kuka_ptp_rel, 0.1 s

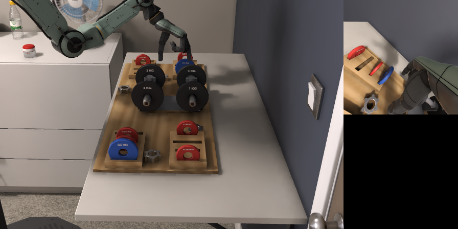R joints -7 26 88 -29 -86 32, 715 -20 126, -6 -14 -99, 84 -55 2, 68, tips 20 -3 149, 19 115 150, 8 52 89, -13 49 79. Torso joints 787. Base. Camera -144 -1385 738, 46 75 -48, 85 -52 1

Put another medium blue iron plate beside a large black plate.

PTP_REL {A1 1.37, A2 -0.07, A3 -0.12, A4 3.31, A5 2.17, A6 0.95}
